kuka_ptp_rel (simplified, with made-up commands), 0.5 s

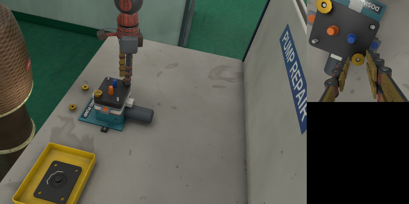R joints 16 22 37 87 1 33 -21, 578 -155 162, 0 1 -100, -8 100 0, 33. Torso joints 365. Camera 524 -852 737, 16 69 -71, 99 -13 10

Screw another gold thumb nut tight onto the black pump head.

PTP_REL {A1 1.80, A2 -8.68, A3 1.73, A4 8.57, A5 -0.44, A6 -1.26, A7 -17.07}
GRIP(40.4)
